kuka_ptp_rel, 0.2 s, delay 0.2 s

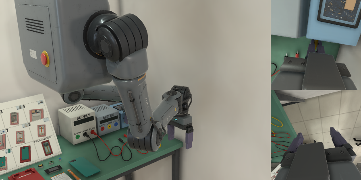R joints 13 -7 -29 82 6 -97 23, 463 -21 114, 0 0 -100, 0 -100 0, 94. L joints 16 17 -13 67 17 -82 80, 513 421 52, 1 38 -93, 100 -1 1, 12. Torso joints 586. Base. Camera -436 -935 764, 57 76 -31, 80 -60 -4

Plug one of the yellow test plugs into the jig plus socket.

L: GRIP(27.5)
SET_base({forward -0.1, left -0.3, turn_left -0.04})
